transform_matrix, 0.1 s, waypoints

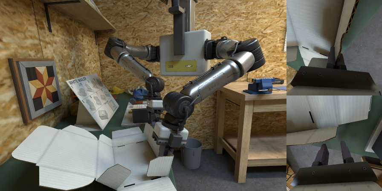R 496 18 58, 22 3 -98, -67 -72 -17, 36. L 684 159 38, 21 -19 -96, -70 66 -28, 2. Base. Camera 1082 357 343, -81 -54 -22, -54 84 -6
right matrix: 0.710 -0.670 0.217 0.496 -0.692 -0.722 0.033 0.018 0.135 -0.174 -0.976 0.058; gripper: 0.036
left matrix: -0.683 -0.700 0.206 0.684 -0.730 0.655 -0.195 0.159 0.002 -0.283 -0.959 0.038; gripper: 0.002
base: 0.000 0.000 0.000

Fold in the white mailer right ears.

right matrix: 0.714 -0.665 0.218 0.496 -0.687 -0.726 0.037 0.019 0.134 -0.176 -0.975 0.057
left matrix: -0.672 -0.711 0.206 0.684 -0.740 0.645 -0.189 0.159 0.002 -0.280 -0.960 0.037; gripper: 0.000
base: 0.000 0.000 0.001
